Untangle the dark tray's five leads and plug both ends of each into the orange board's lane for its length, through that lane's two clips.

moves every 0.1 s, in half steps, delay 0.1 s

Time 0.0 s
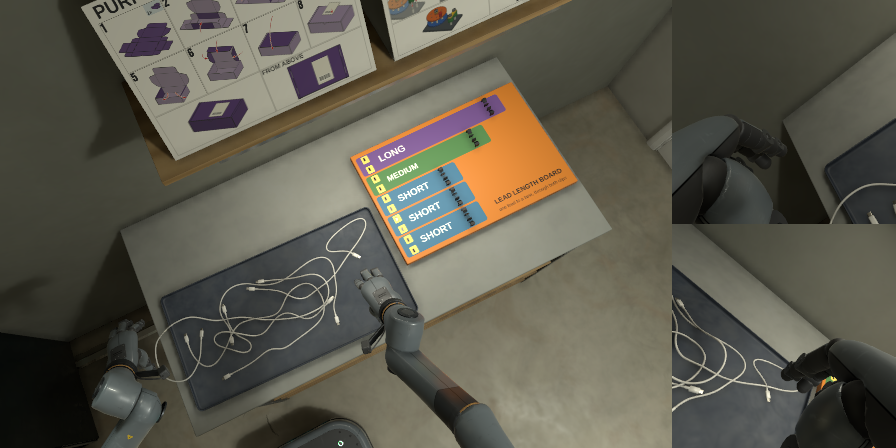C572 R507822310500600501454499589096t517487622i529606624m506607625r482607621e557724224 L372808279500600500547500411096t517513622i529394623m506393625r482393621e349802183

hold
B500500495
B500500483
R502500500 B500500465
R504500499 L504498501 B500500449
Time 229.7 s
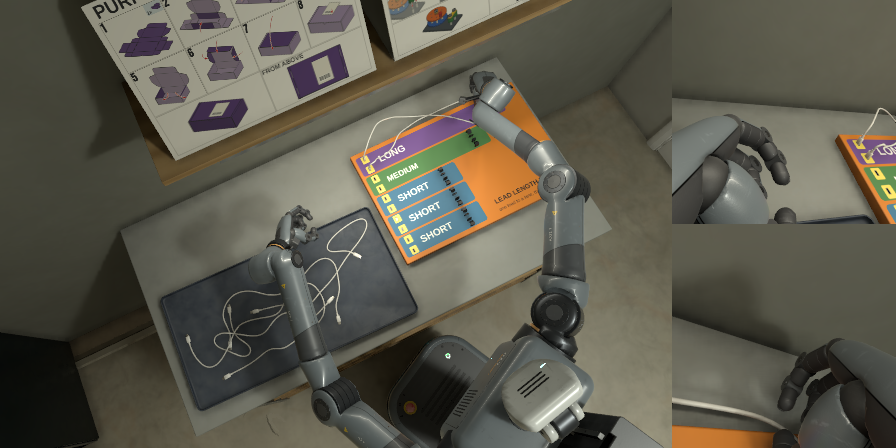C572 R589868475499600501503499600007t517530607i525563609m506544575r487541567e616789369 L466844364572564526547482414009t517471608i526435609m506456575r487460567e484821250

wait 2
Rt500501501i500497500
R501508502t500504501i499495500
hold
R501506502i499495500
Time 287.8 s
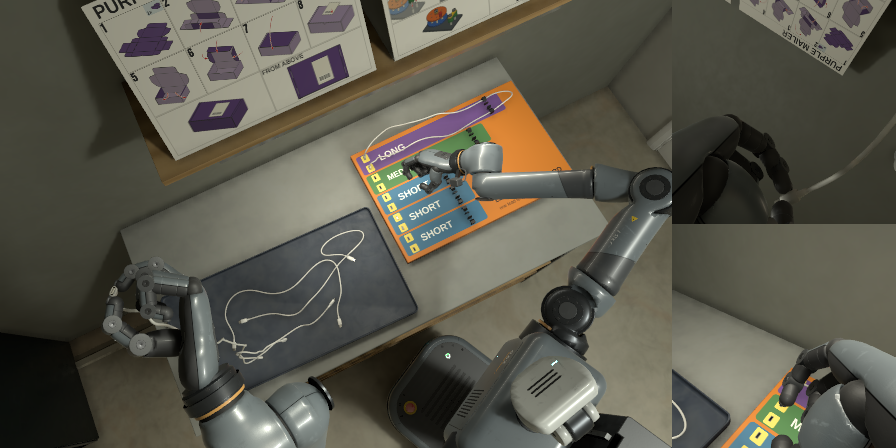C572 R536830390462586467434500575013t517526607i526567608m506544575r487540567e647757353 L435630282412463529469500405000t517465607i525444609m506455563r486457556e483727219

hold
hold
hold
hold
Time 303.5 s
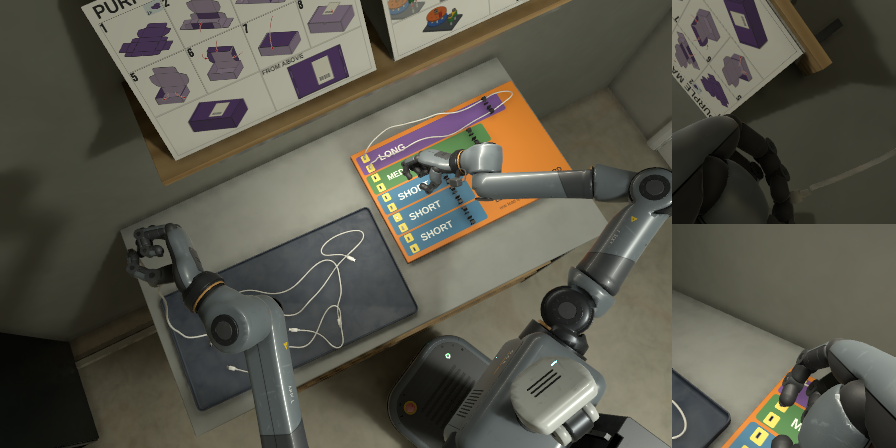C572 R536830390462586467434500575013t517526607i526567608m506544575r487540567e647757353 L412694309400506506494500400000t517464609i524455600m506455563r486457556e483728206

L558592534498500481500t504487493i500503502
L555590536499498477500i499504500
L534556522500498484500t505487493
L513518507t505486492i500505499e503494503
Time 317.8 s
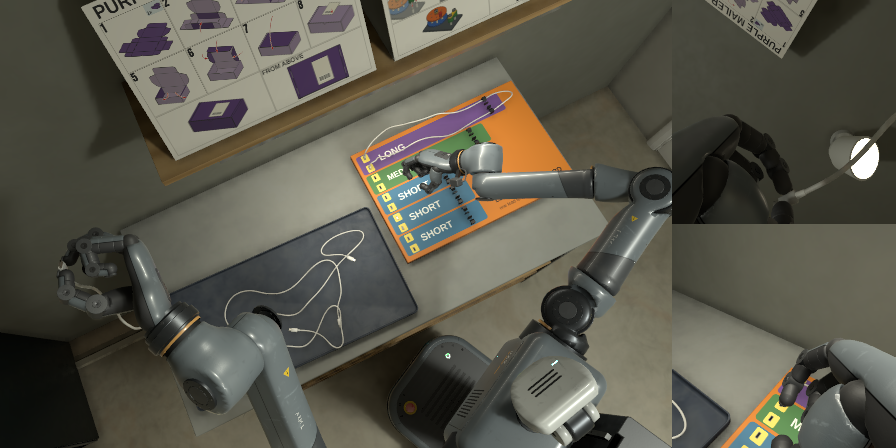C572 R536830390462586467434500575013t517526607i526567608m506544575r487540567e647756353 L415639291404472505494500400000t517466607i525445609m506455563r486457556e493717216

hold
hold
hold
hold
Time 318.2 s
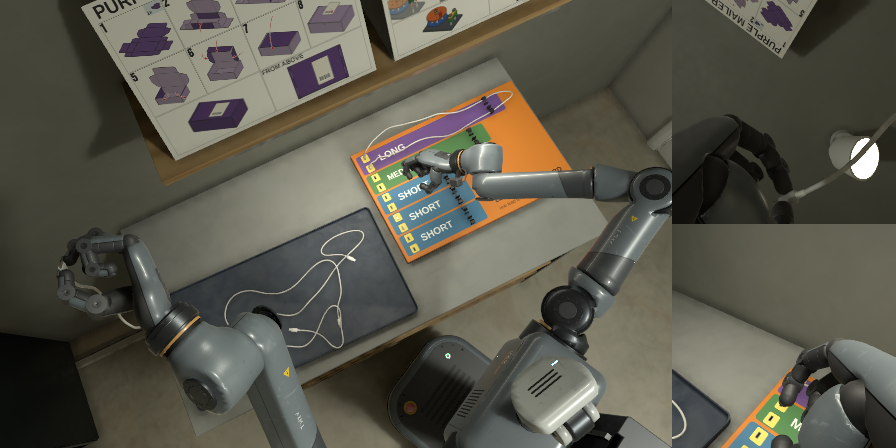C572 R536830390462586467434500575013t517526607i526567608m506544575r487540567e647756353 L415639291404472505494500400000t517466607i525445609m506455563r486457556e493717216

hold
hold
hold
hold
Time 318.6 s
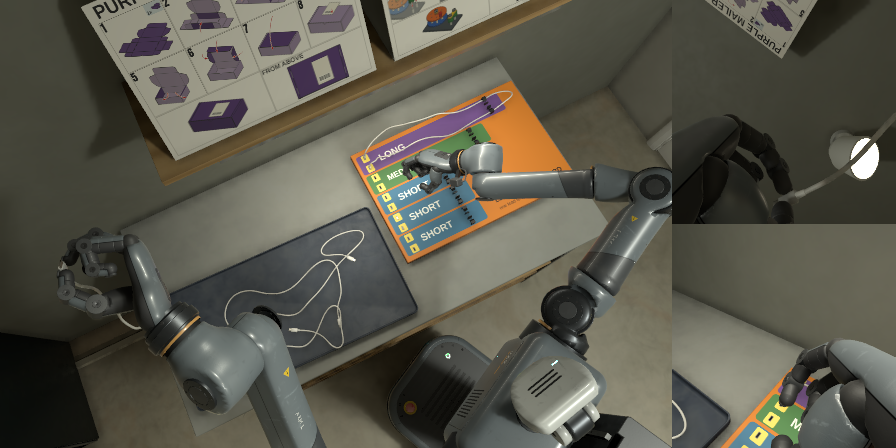C572 R536830390462586467434500575013t517526607i526567608m506544575r487540567e647756353 L415639291404472505494500400000t517466607i525445609m506455563r486457556e493717216

Lt502490496i499511492
hold
hold
hold
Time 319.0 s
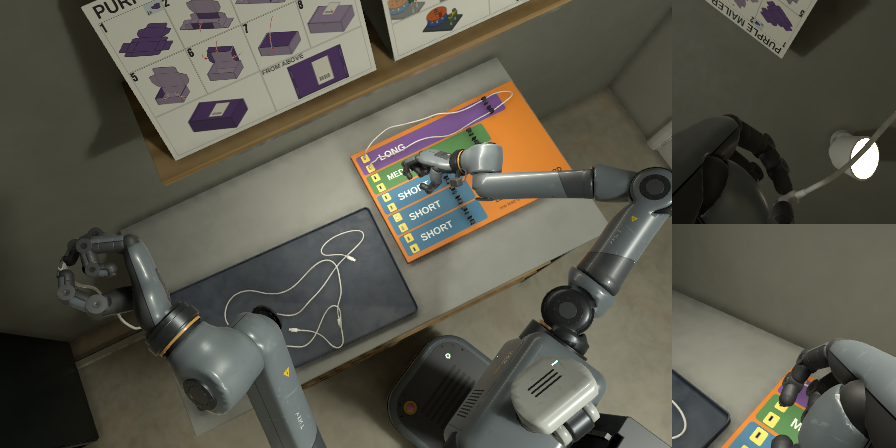C572 R536830390462586467434500575013t517526607i526567608m506544575r487540567e647756353 L415639291404472505494500400000t517466607i525445609m506455563r486457556e493717216

hold
hold
hold
hold
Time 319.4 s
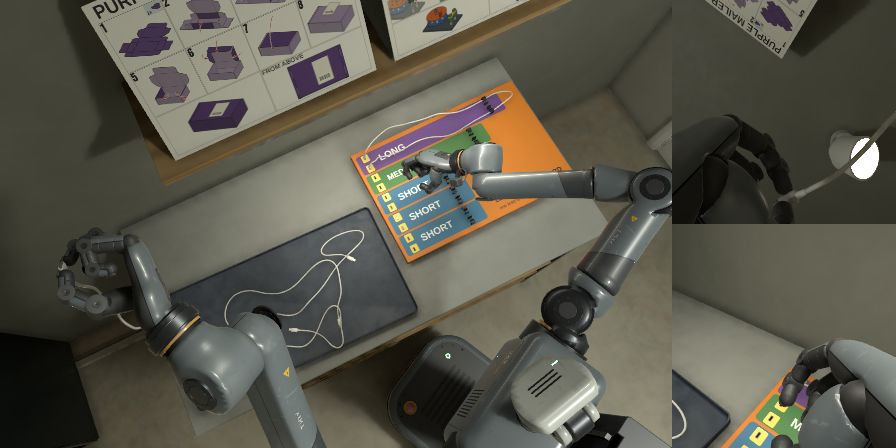C572 R536830390462586467434500575013t517526607i526567608m506544575r487540567e647756353 L415639291404472505494500400000t517466607i525445609m506455563r486457556e493717216

hold
hold
hold
hold
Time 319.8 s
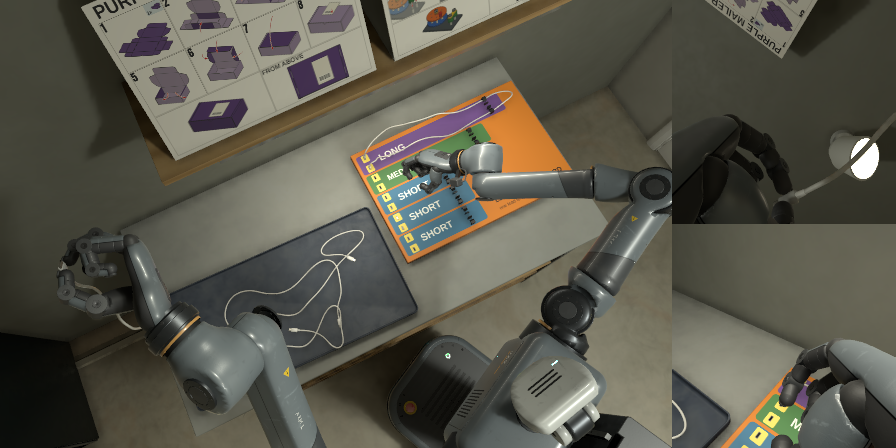C572 R536830390462586467434500575013t517526607i526567608m506544575r487540567e647756353 L415639291404472505494500400000t517466607i525445609m506455563r486457556e493717216

hold
hold
hold
hold
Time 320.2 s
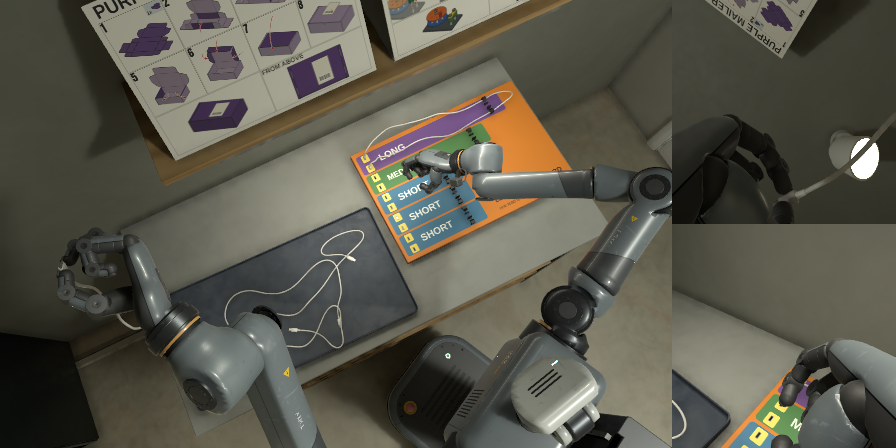C572 R536830390462586467434500575013t517526607i526567608m506544575r487540567e647756353 L415639291404472505494500400000t517466607i525445609m506455563r486457556e493717216

hold
hold
hold
hold
L500500500500500502500
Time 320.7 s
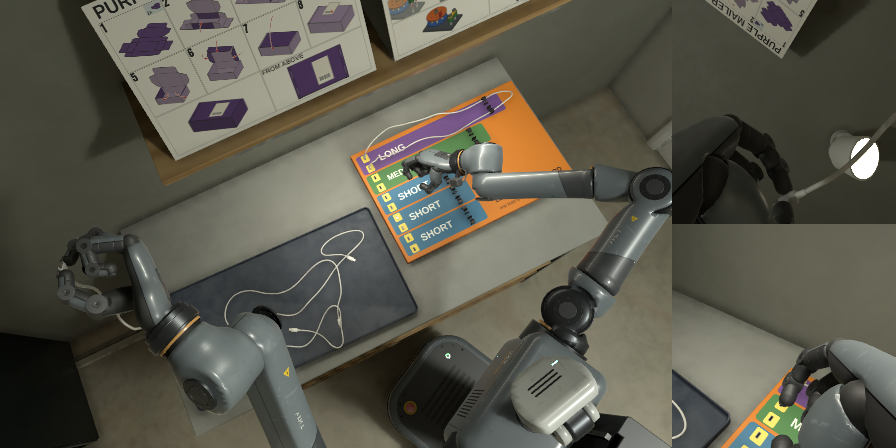C572 R536830390462586467434500575013t517526607i526567608m506544575r487540567e647756353 L415639291404472505494500400000t517466607i525445609m506455563r486457556e493717216

L490502500499498504500
L477504501501498506500
L471506501500498508500
L471508501500496510500
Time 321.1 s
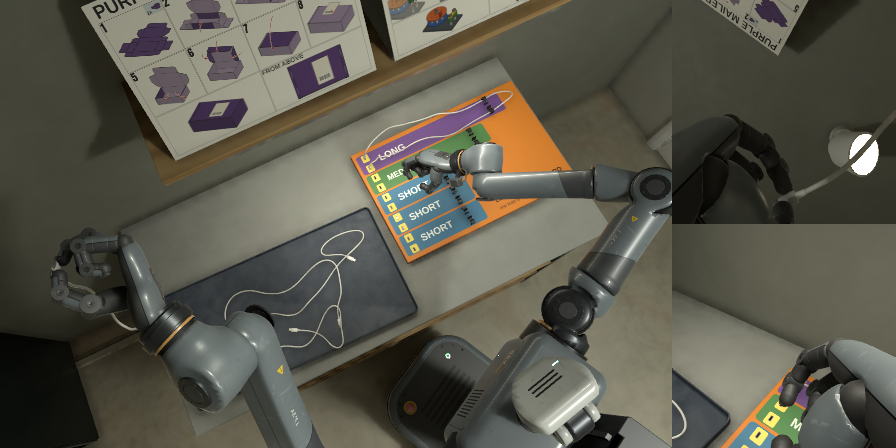C572 R536830390462586467434500575013t517526607i526567608m506544575r487540567e647756353 L413639291405470504495500400000t517466607i525445609m506455563r486457556e493717217

L473506500500496510500
L474504498500496508500
L473506500500496508500
L475506502500498510500
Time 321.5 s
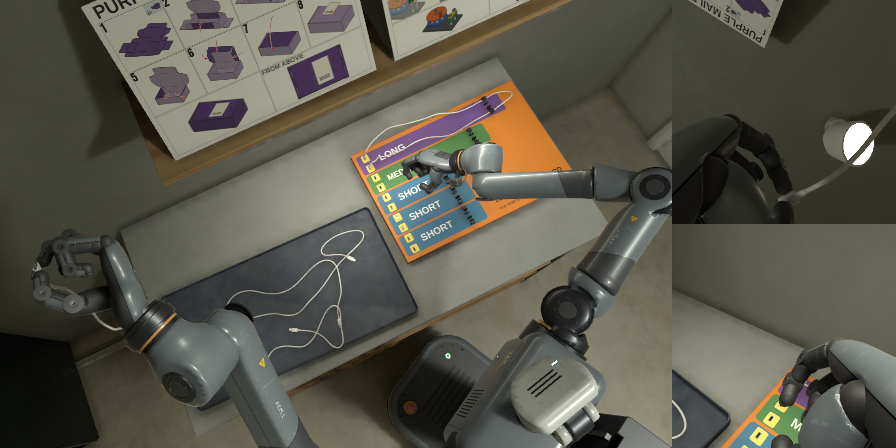C572 R536830390462586467434500575013t517526607i526567608m506544575r487540567e647756353 L406641291407462501499500400000t517466607i525445609m506455563r486457556e490720218

L473506502500498510500
L471506499500496508500
L473506500502496509500
L475506500500496508500
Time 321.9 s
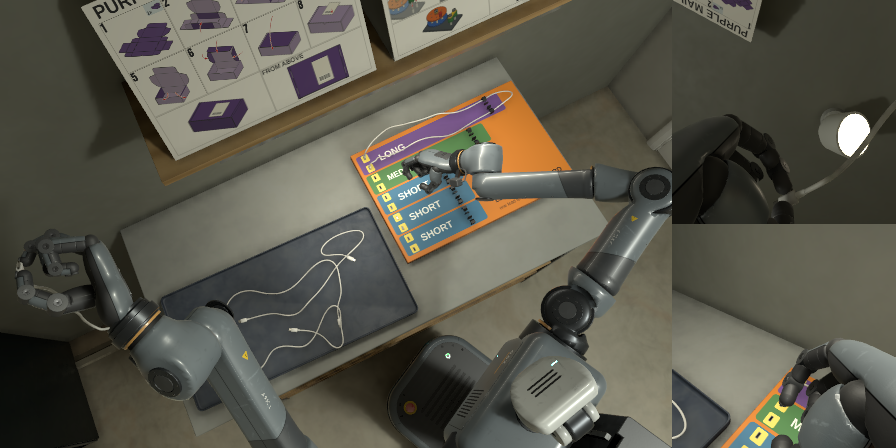C572 R536830390462587467434500575013t517526607i526567608m506544575r487540567e647756353 L400642291410456499501500400000t517466607i525445609m506455563r486457556e488722221

L477510501500498508500
L479518503
L483530502501500496500
L492542506499502485500e493504476
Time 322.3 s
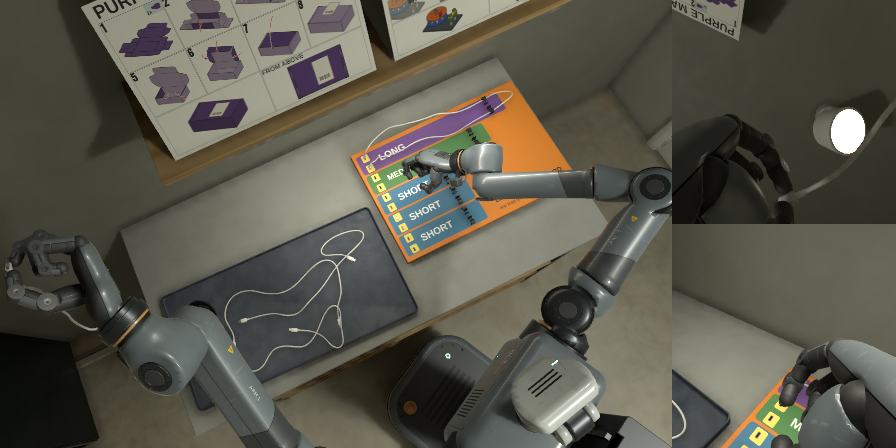C572 R536830390462586467434500575013t517526607i526567608m506544575r487540567e647756353 L395645292412453498502500400000t517466607i525445609m506455563r486457556e486725222

L500548508500504482500
L508548510500504482500
L515556516500502482500
L522564520499502479500
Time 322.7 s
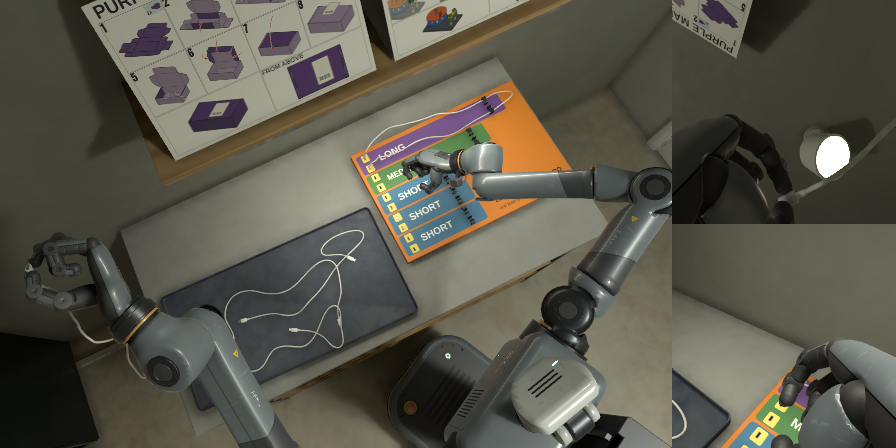C572 R536830390462586467434500575013t517526607i526567608m506544575r487540567e647756353 L395655293407463500500500400000t517466607i525445609m506455563r486457556e484726217

L533576526499502477500
L544582531499502477500
L549584534499502477500e497508470
L549586534500502475500
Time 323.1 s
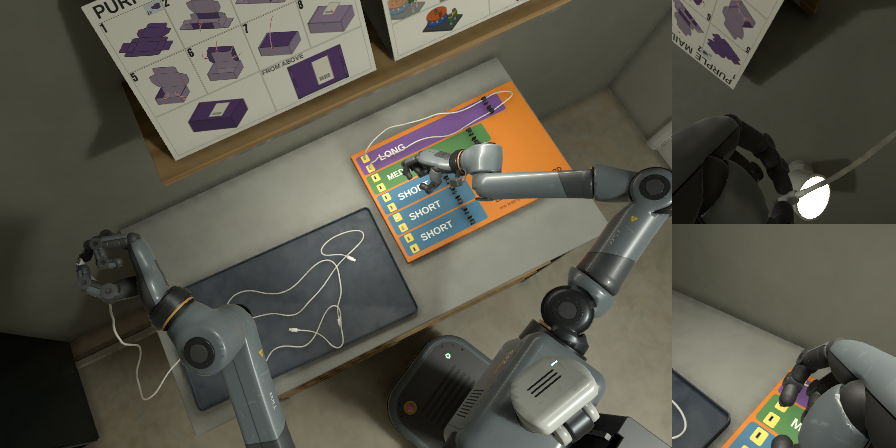C572 R536830390462586467434500575013t517526607i526567608m506544575r487540567e647756353 L403674300402480501499500400000t517466607i525445609m506455563r486457556e481729209

L549586534500502475500
L546586533500504475500
L546584533500504475500
L546586533498502475500e498502500
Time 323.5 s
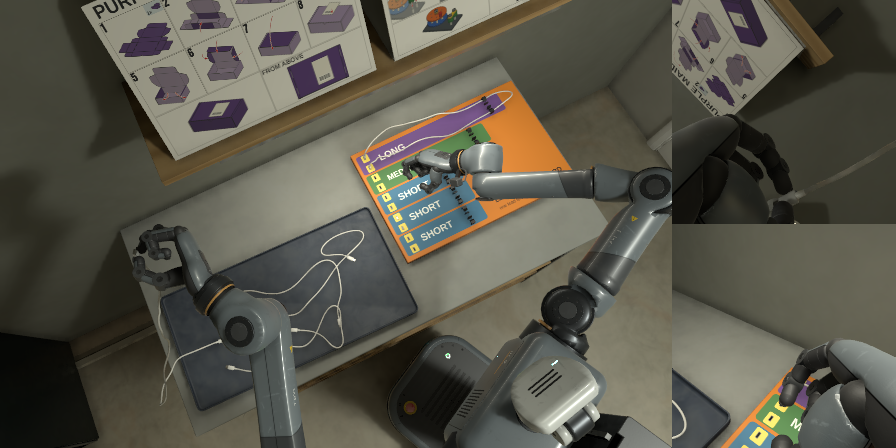C572 R536830390462586467434500575013t517526607i526567608m506544575r487540567e647757353 L412691307400496503497500400000t517466607i525445609m506455563r486457556e480731205

L547584534498502475500e499500504
L549584534500502473500e496504507
L551588537501498463500e497502520
L550590539501494453500e499498531
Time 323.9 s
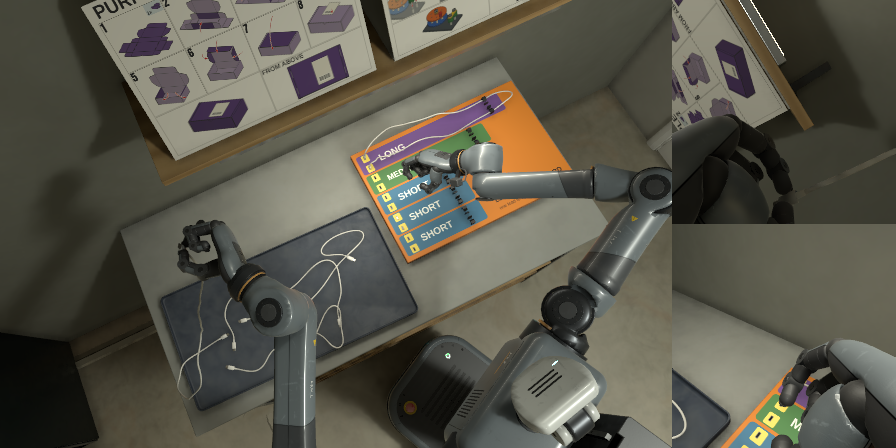C572 R536830390462586467434500575013t517526607i526567608m506544575r487540567e647756353 L424713315402518505495501400000t517466607i525445609m506455563r486457556e479732205

L552592541502494449500e499498537
L552592541502494449500e498502536
L552592539502494449500e498504536
L550592539502494447500
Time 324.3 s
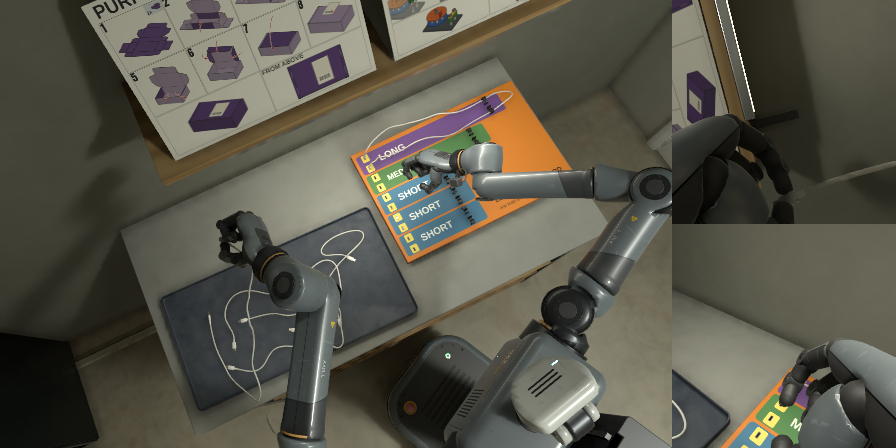C572 R536830390462586467434500575013t517526607i526567608m506544575r487540567e647757353 L436734324415553501500503400000t517466607i525445609m506455563r486457556e479733213

L548592538500494447500
L548592538502496447500
L548594538502496449500
L547594538502494449500e490526533
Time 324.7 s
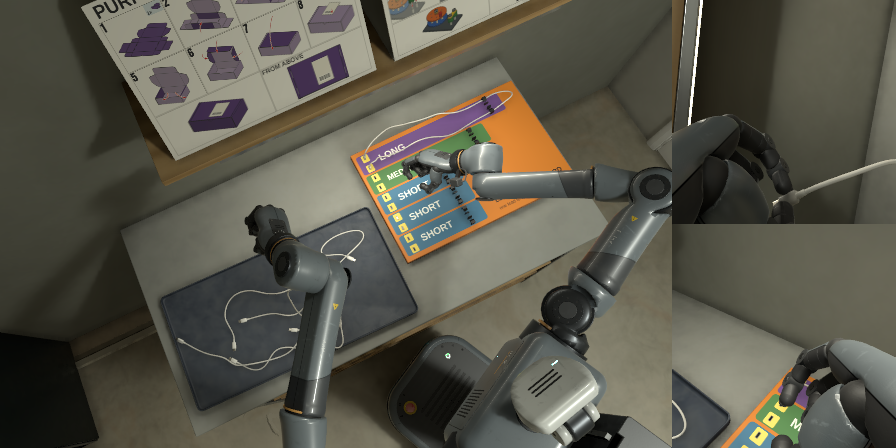C572 R536830390462587467434500575013t517526607i526567608m506544575r487540567e647756353 L447753332439579499505503400000t517466607i525445609m506455563r486457556e477736221

L548594538502494447500e490528533
L548594540502494447500e489538530
L550592541504492450500e488542532
L550590541505490452500e489542528
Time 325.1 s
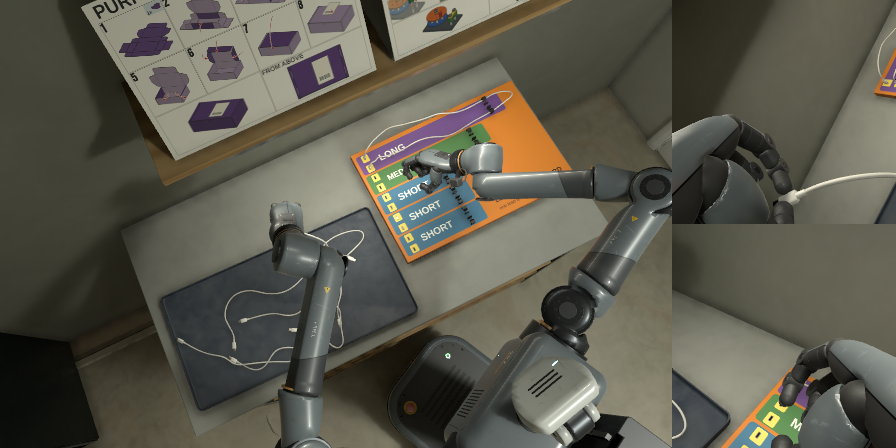C572 R536830390462587467434500575013t517526607i526567608m506544575r487540567e647756353 L460778341479598498511500401000t517466607i525445609m506455563r486457556e475743228

L550584539507484454500e490542524
L551582537508478457500e491542519
L553578537510476457500e492544517
L552578539512476458500e492546517
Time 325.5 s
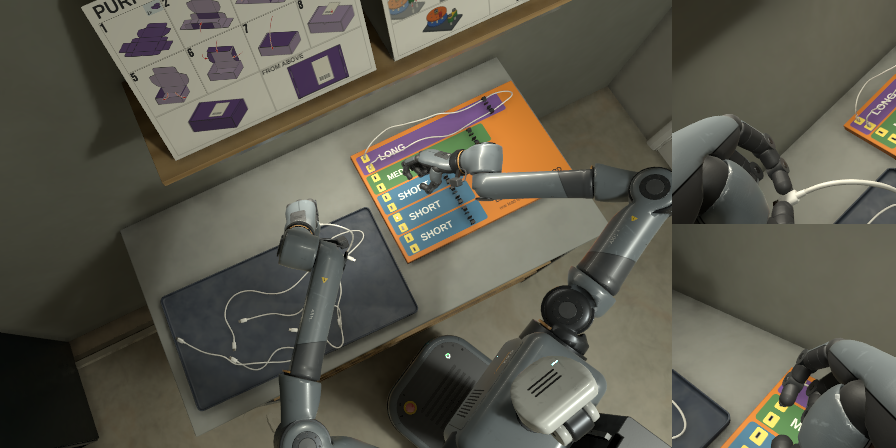C572 R536830390462586467434500575013t517526607i526567608m506544575r487540567e647756353 L473797350513599503524500403000t517466607i525445609m506455563r486457556e473752234

L554578540510476457500e493548519
R498500500502498500500 L554580540510476457500e496550518
R484498496506490508500 L554580540510476457500e499554522
R471496493511480515500 L555578538510478459500e501556521
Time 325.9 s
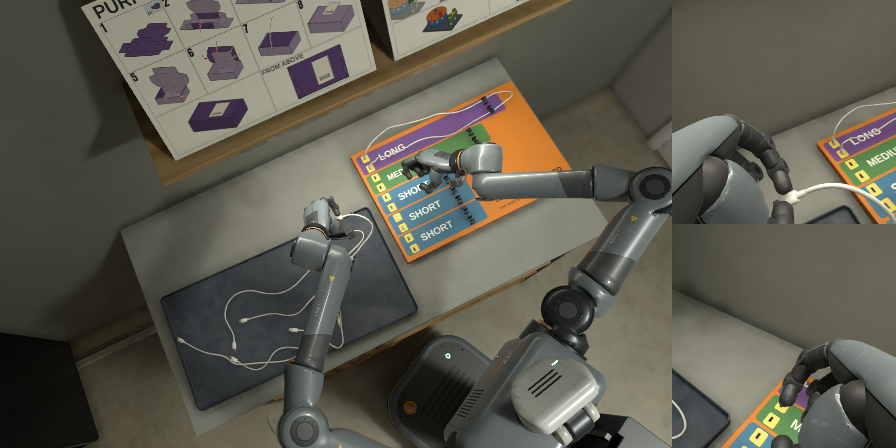C572 R535830390462587467433499574013t517526607i526567608m506544575r487540567e647756353 L486814360543589515541496409000t517466607i525445609m506455563r486457556e472762239

R463494491516472518500 L547570534509480463500e504554519
R457494492518470519500e487502511 L542564531510480467500e504550517
R457494492518470519500e473506520 L535554525509484471500e505544514
R461494493516472518500e473510520 L529536517505488479500
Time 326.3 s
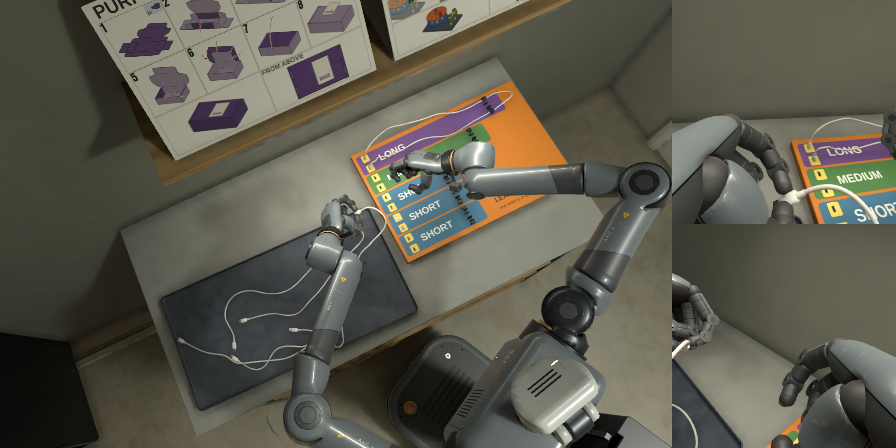C572 R527829388457585470421481558013t517526607i526567608m506544575r487540567e643758356 L497829368562573528552489415000t517466607i525445609m506455563r486457556e473774243

R465496492516474518500e477520519 L520526513503492486500
R463494489516472518500e479534520 L514522510503494488500
R455492489520466521500e476552523 L509512506
R446488487523462526500e474572525 L502502500500498498500
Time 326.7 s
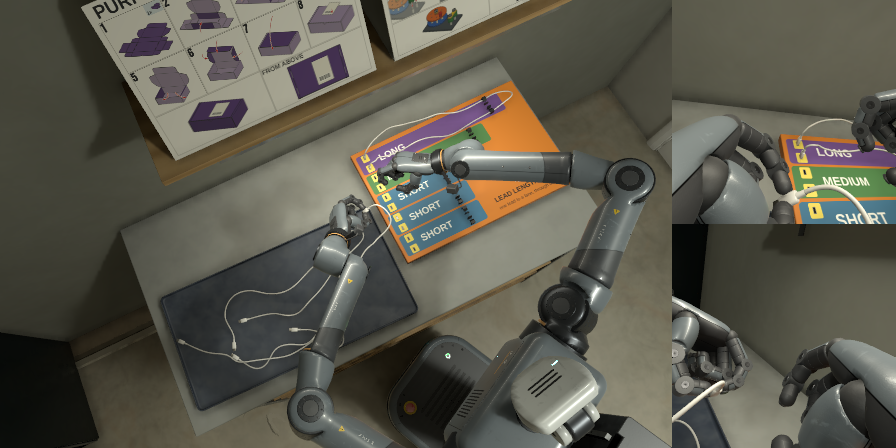C572 R518827387452583471415463537013t517526607i526567608m506544575r487540567e638762361 L501834370568565534555485418000t517466607i525445609m506455563r486457556e474781245

R443488489524462528500e470586524
R450490492523464526500e470588515
R470494495513478515500e480562508 L500500500
Re491520502
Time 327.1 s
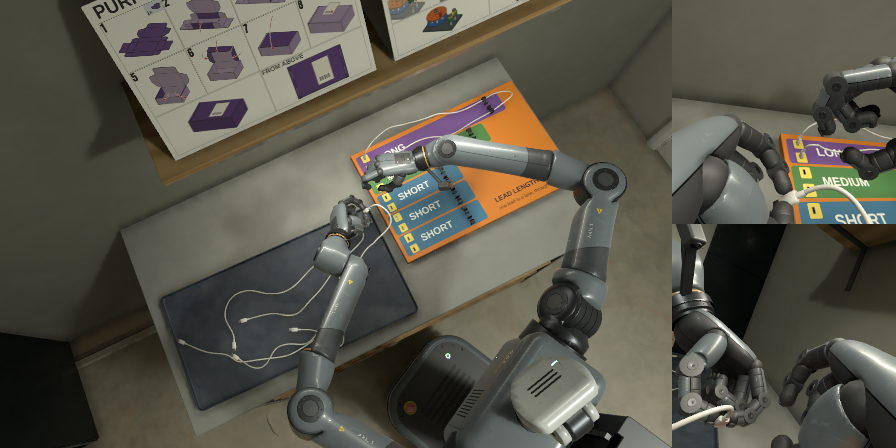C572 R507825385445578471417445509013t517526607i526567608m506544575r487540567e631779365 L501834370568565534556484418000t517466607i525445609m506455563r486457556e474781245

R499496498501500502500
R500498498
R500498500500500500500
R500500500
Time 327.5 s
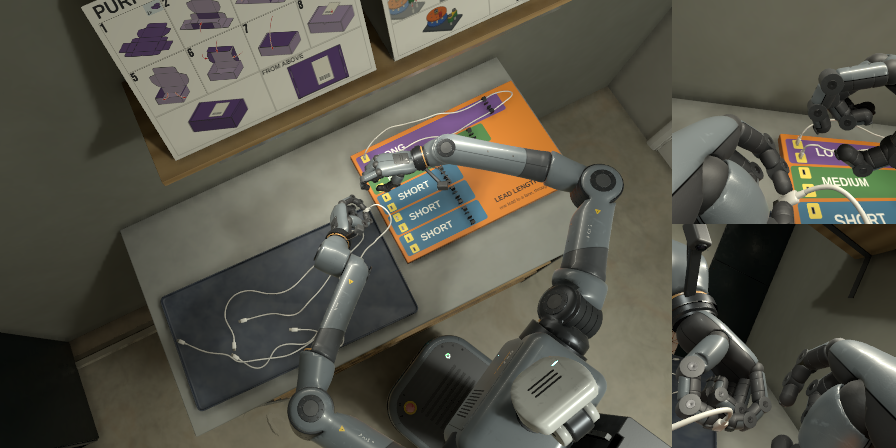C572 R506825385444578471418443505013t517526607i526567608m506544575r487540567e631782365 L501834370568565534556484418000t517466607i525445609m506455563r486457556e474781245

hold
hold
R488498497505492505500
R479496495510486511500e479542503
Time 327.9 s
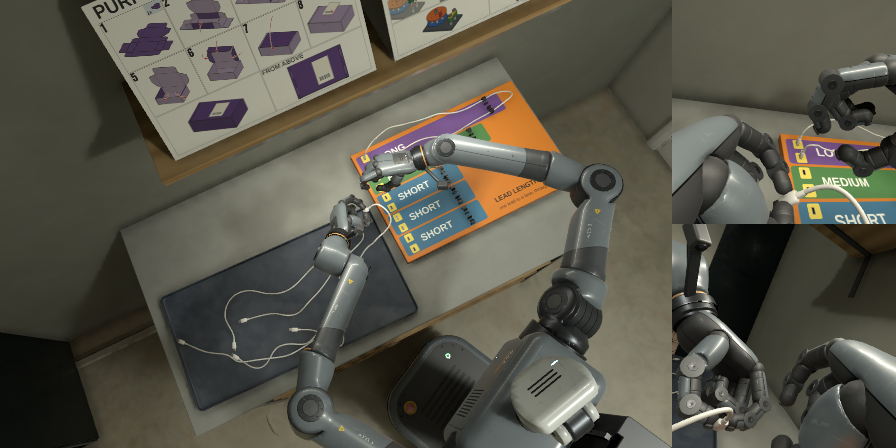C572 R506825385444578471418443504013t517526607i526567608m506544575r487540567e631782365 L501834371568565534556484418000t517466607i525445609m506455563r486457556e474781245

R484498498506490508500e485536501
hold
hold
hold
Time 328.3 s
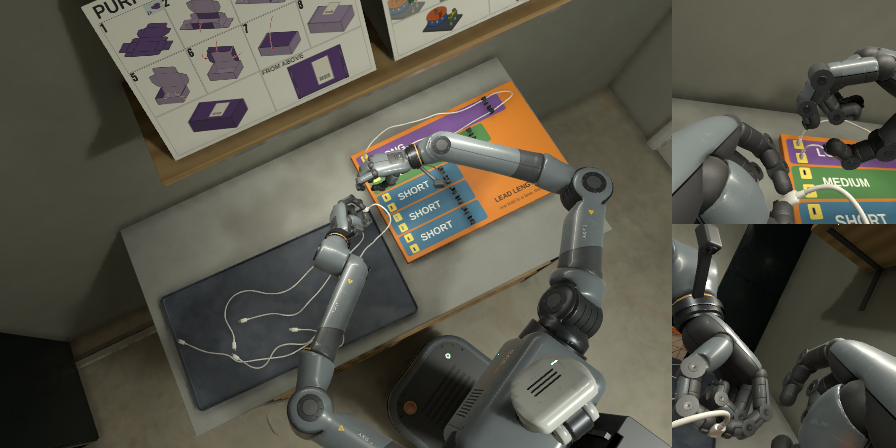C572 R503825384443576470421439497013t517526607i526567608m506544575r487540567e628788366 L501834371568565534556484418000t517466607i525445609m506455563r486457556e474781245

hold
R500510484500502500500
R499520469500506498500t501502500i500498500m500500499r500500499e516512493
R501520463499506498500t500501500i500499500m500500501r500500501e518516492
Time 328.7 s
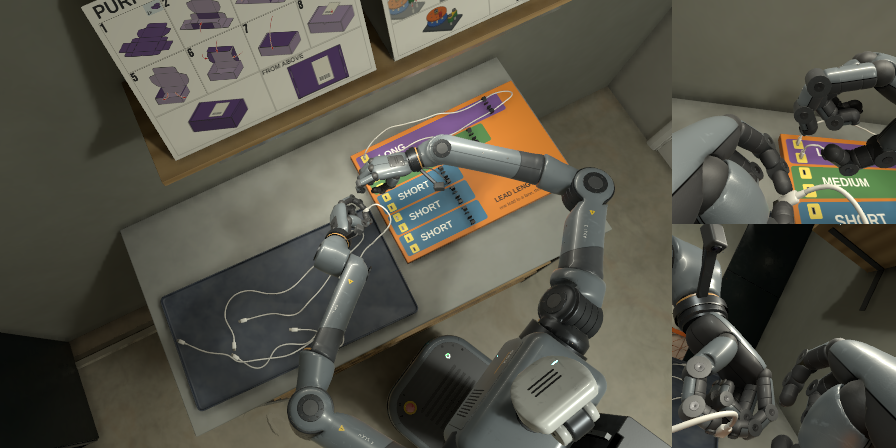C572 R503826382443576471420439498013t517526607i526567608m506544575r487540567e628788366 L501834371568565534556484418000t517466607i525445609m506455563r486457556e474781245

R502514464498504500500t500502500i500498500m500500499r500500499e518514492
R505510468t500500501i500500501m500500501r500500501e514512493
R506508475e514510493
R504504484t500499500e509506496
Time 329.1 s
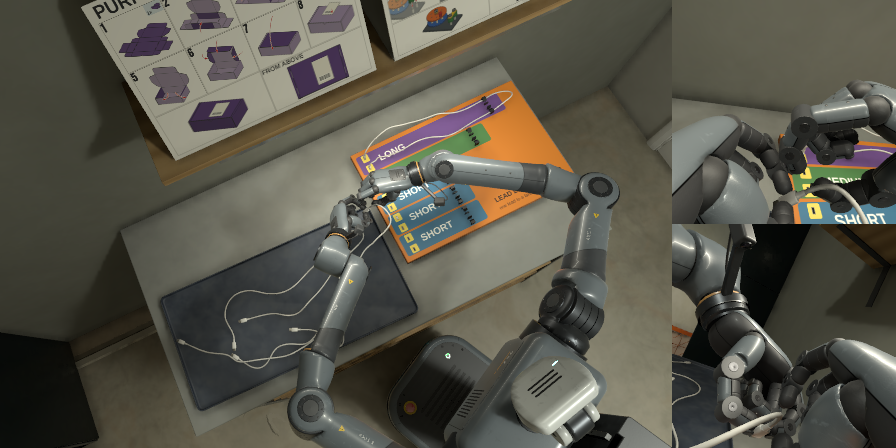C572 R503829375442577472420440500011t517527607i526565609m506544574r487540566e632791364 L501834370568565534556484418000t517466607i525445609m506455563r486457556e474781245

hold
hold
hold
R493510496t500503500i500497500
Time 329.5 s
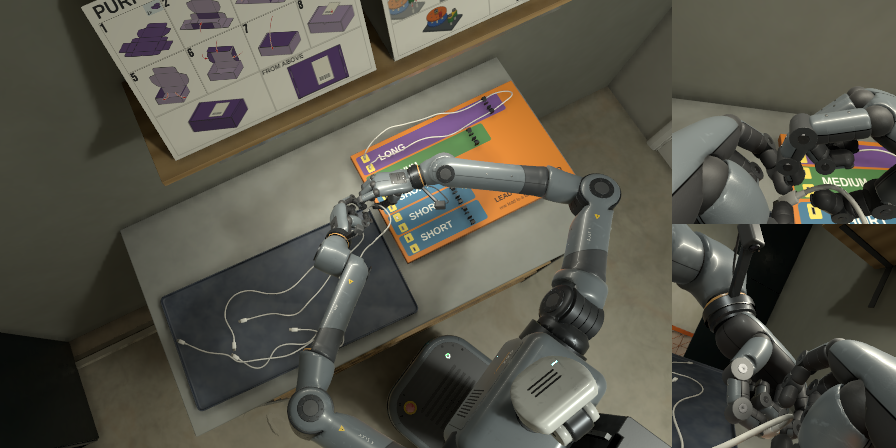C572 R504830373442577472420440500012t517526608i526566609m506544575r487540567e633792363 L501834371568565534556484418000t517466607i525445609m506455563r486457556e474781245

R488516491t500502500i500498499m500500499r500500499
R491512494t501507498i500493497m500500498r500500498
Rt500503500i500495500m500500499r500500499
hold
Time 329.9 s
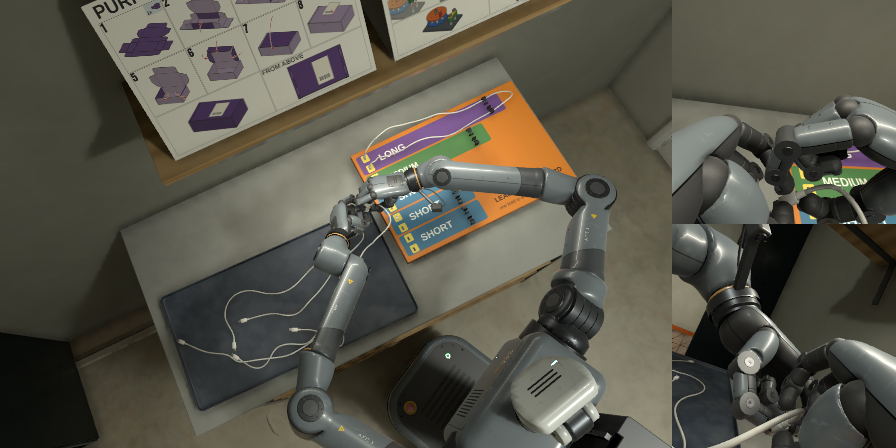C572 R502832372442577471420440500006t518531607i525561608m506544574r487540566e632794364 L501834371568565534556484418000t517466607i525445609m506455563r486457556e474781245

Rt500501501i500497501m500500501r500500501
Rt500501500i500495500
Rt500502500i500495500
Rt500504500i500495500
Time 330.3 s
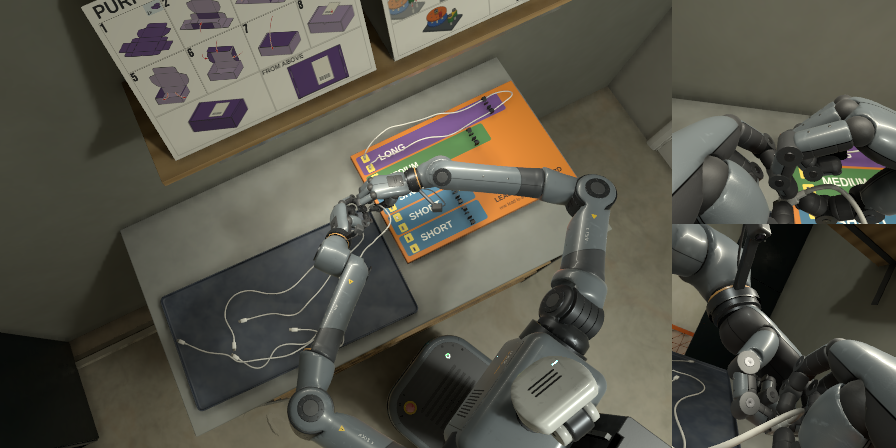C572 R502832372442577471420440500001t518532607i525556609m506544575r487540567e632794364 L501834371568565534556484418000t517466607i525445609m506455563r486457556e474781245

Rt500504500i500495500
Rt500501499i500499499
Rt501506497i500494496m500500498r500500498
Rt502511494i500490493m500500497r500500497
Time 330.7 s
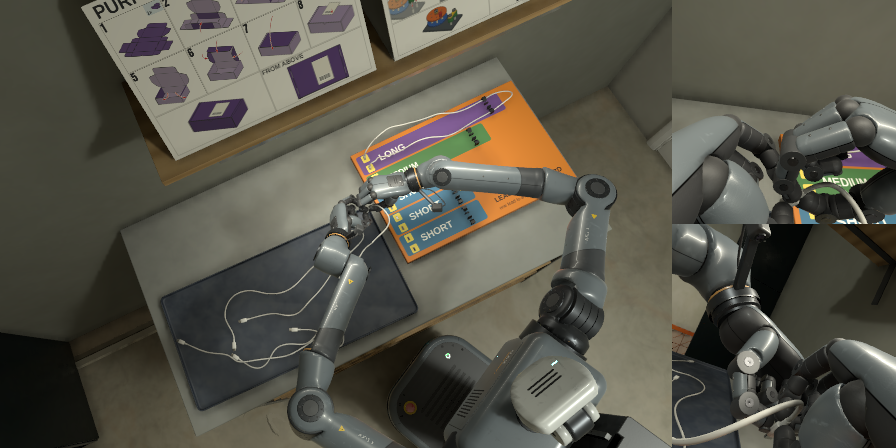C572 R502832372442577472420440500000t517534608i524553609m506544575r487540567e632794364 L501834371568565534556484418000t517466608i525445608m506455563r486457556e474781245

Rt502514493i499489492
Rt502515493i499488492m500500497r500500497
Rt503513494i499490494m500500497r500500497
R498498500501500502500t503511495i499491495m500500497
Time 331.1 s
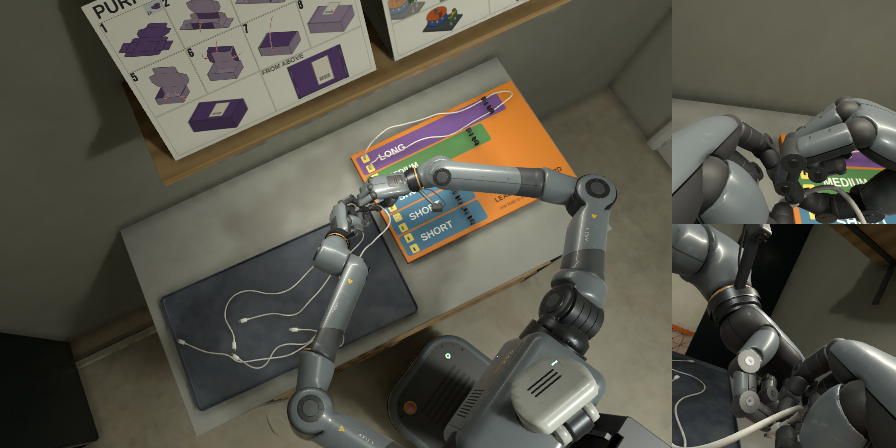C572 R502832372442577471420440500000t516535607i524552608m506544571r487540563e632794364 L501834371568565534556484418000t516466608i525445608m506455563r486457556e474781245

Rt503513493i499489493m500500497r500500497
R500500500500500500500t503515492i499488492m500500497
Rt504517491i499486490m500500497r500500497 Lt502492497i499508495
Rt504516492i499488491m500500497r500501497 Lt501497499i500503499
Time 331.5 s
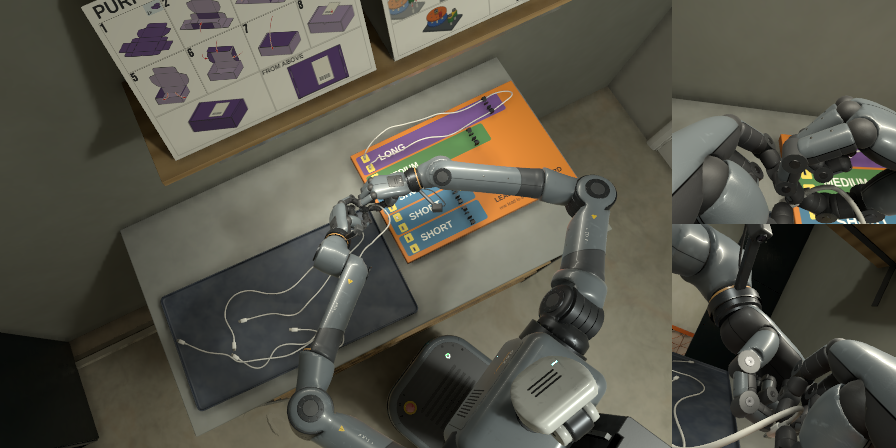C572 R502832372442576472420440500000t516534608i524551609m506544567r487540560e632794363 L501834370568565534556484418000t516466608i525445608m506455563r486457556e474781245

Rt504517491i499486490m500500497 Lt500501500i500499500
Rt504518490i499485489m500501498 Lt500502500
Rm500501498r500501499 Lt500503500i500498499
Rt502514493i499488492 Lt500503500i500497500
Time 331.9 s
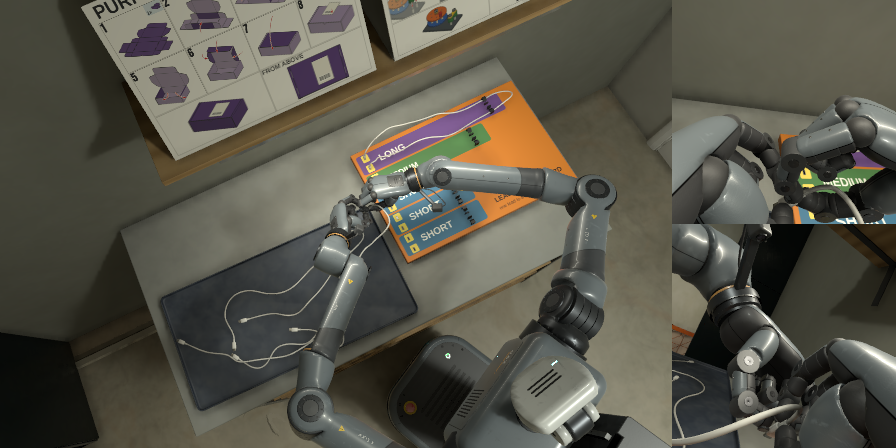C572 R502832373442576472420440500000t517535608i524551609m506544564r487541557e632794364 L501834371568565534556484418001t516467608i525444608m506455563r486457556e474781245

Rt502510496i500492496r500501499 Lt500506500i500493500m500500502r500501502
Rt502509496r500501499 Lt501503500i501493501m500500506r500501505
Lm500501508r500501505
Rt502509496 Lm500501508r500501505
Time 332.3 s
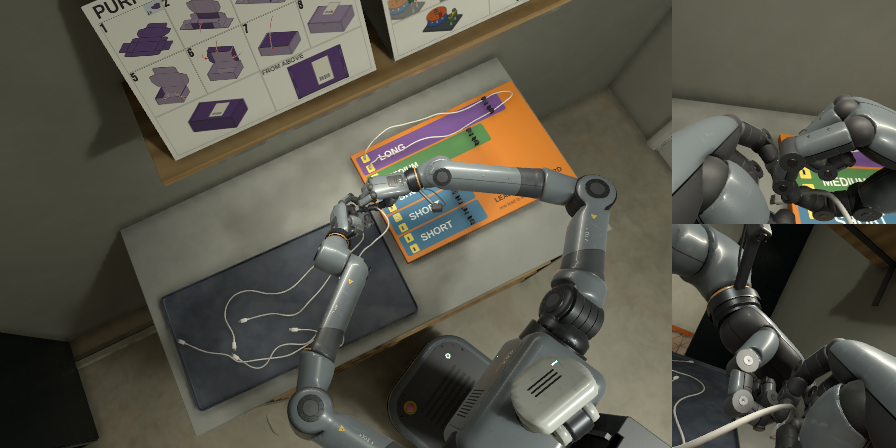C572 R502832372442576472420440500000t516536608i524552610m506545563r486543556e632794364 L501834371568565534556484418009t517472607i525437608m506456567r487458559e474781245

Lr500501505
Lm500500504r500501505
hold
hold
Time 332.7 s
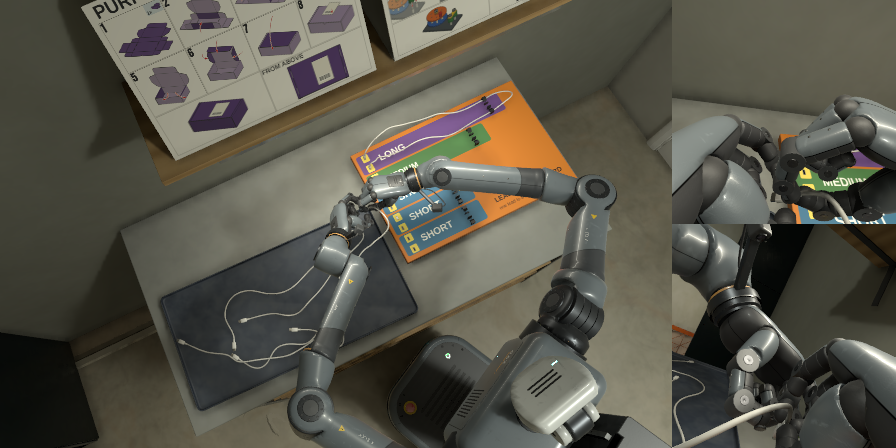C572 R502832372442576472420440500000t516536608i524552610m506545563r486543556e632794364 L501834371568565534556484418009t517472607i525436609m506456574r487459565e474781245

R517506514500500498500 L483484492
R531512534504500493500 L467472484
R521518558512498476500 L454478477500502500500
R504522579522496458500 L445496473500504500500
